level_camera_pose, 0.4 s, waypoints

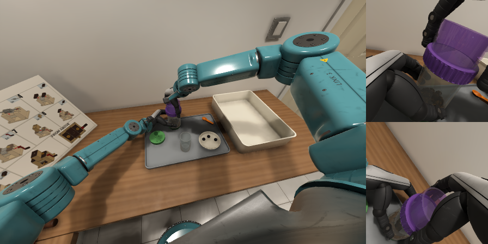R -47 390 445, 1 100 0, -50 1 86, 86, tips 15 -4 125, 22 97 126, 4 97 126. L -51 466 447, 87 47 16, 18 0 -98, 58, tips 15 -8 125, 20 -81 125, 4 -82 125. Base. Head -24 47. Camera 1334, 0 73 68, 100 0 0
R488597361501600500450501586086t500500500i500500500m500500500 L487617362587547516518500402058t500500500i500500500m500500500 B500500500 E500500

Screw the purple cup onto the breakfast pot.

R488598361500600500408501539087 L487617362587547516518500402043t506444480i500538489m501523494
